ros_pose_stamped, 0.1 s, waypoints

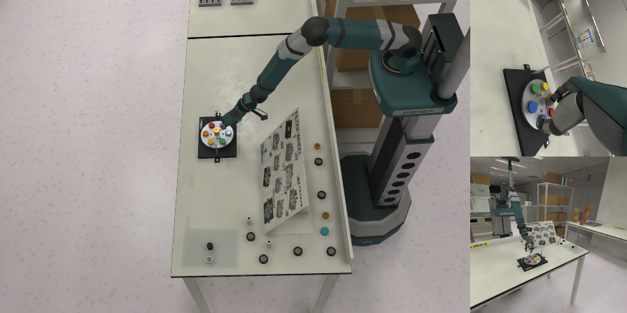R 713 26 979, 15 -29 -94, 90 44 1, 20, tips 14 24 124, 15 72 125, 7 45 63. Base. Camera 649 1154 2565, 3 -52 -85, -100 4 -6
pose: {position: {x: 0.7130, y: 0.0262, z: 0.9789}, orientation: {x: 0.524, y: 0.835, z: -0.085, w: 0.144}}
gripper: {position: 0.0196}
thumb: {thumb_x: 0.0139, thumb_y: 0.0237, thumb_z: 0.1239}
index: {index_x: 0.0146, index_y: 0.0721, index_z: 0.1252}
middle: {middle_x: 0.0066, middle_y: 0.0445, middle_z: 0.0630}
base: {forward: 0.0000, left: 0.0000, turn_left: 0.000}

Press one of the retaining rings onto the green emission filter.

pose: {position: {x: 0.6402, y: -0.0409, z: 0.9789}, orientation: {x: 0.578, y: 0.799, z: -0.085, w: 0.139}}
gripper: {position: 0.0245}
thumb: {thumb_x: 0.0147, thumb_y: 0.0202, thumb_z: 0.1239}
index: {index_x: 0.0149, index_y: 0.0745, index_z: 0.1253}
middle: {middle_x: 0.0066, middle_y: 0.0439, middle_z: 0.0723}
base: {forward: 0.0001, left: 0.0000, turn_left: 0.000}
